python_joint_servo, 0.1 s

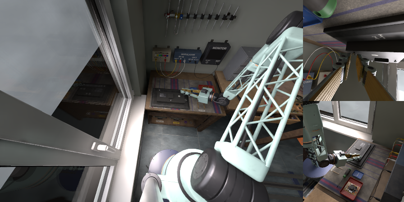R joints 31 69 118 92 68 -8, 708 -43 87, 47 80 -37, -86 50 0, 18. Torso joints 211. Camera 49 217 882, 54 5 -84, 9 -100 0
arm.servo_j([0.544, 1.202, 2.067, 1.607, 1.188, -0.140])
arm.gripper.move(0.018)
torso.move(0.211)

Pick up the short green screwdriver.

arm.servo_j([0.544, 1.190, 2.069, 1.596, 1.185, -0.136])
